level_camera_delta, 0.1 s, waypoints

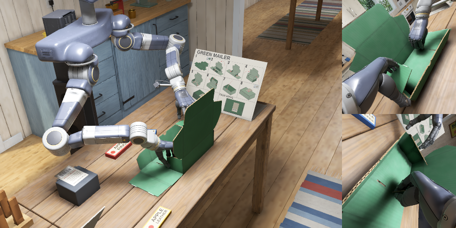R -61 933 1181, 21 96 -16, 62 0 79, 0, tips 15 41 123, 20 52 126, 4 53 124, -12 55 120, -27 55 109. L 12 857 1397, 4 98 -21, -37 21 91, 94, tips 15 13 121, 21 -98 125, 4 -94 125, -12 -93 121, -28 -95 107. Base. Camera 959, -3 50 86, 100 6 0

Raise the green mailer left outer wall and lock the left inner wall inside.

R498511497500501501500t505532483i499478489m501491495r500498499l500498500 L495502504503494501436t502449500i500523501m500512499r500499500l500500500 B500500500
